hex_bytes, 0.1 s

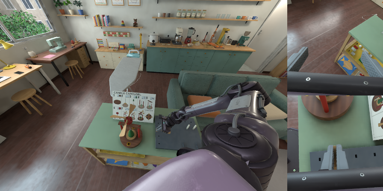R 125 728 375, -49 87 5, 9 0 100, 5. L -413 526 -155, -45 56 70, 78 -13 61, 110. Base. Head -34 43. Camera 873, 1 69 73, 100 -1 0

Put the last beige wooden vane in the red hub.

9227F47897F47E982DFF5800800800800800800000800800800800800
